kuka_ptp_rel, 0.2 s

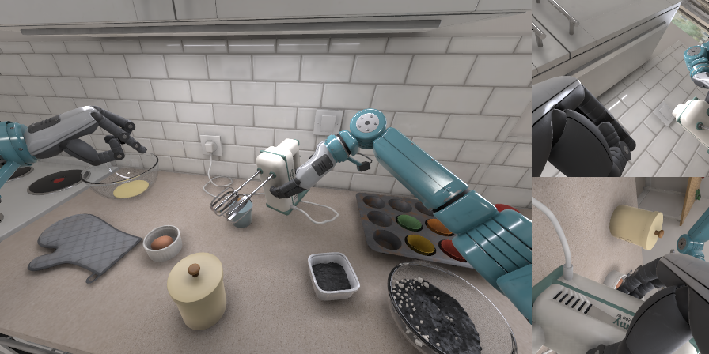R joints 83 23 -51 68 105 -80 -129, 610 -51 179, 59 57 -57, -78 58 -23, 67, tips 18 8 124, 22 90 125, 5 90 125. L joints 46 58 -6 110 108 -49 -30, 517 240 311, 51 -58 -63, -33 54 -77, 0, tips 21 -44 80, 17 -48 124, 6 -43 75. Torso joints 297. Base. Head 0 31. Camera 163 0 465, 85 0 -52, 0 -100 0

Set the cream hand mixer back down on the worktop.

R: PTP_REL {A1 -2.39, A2 1.15, A3 0.92, A4 -4.23, A5 5.69, A6 -1.56, A7 -0.30}
R: GRIP(52.2)
L: PTP_REL {A1 -0.07, A2 0.01, A3 0.03, A4 0.03, A5 0.00, A6 0.02, A7 -0.02}
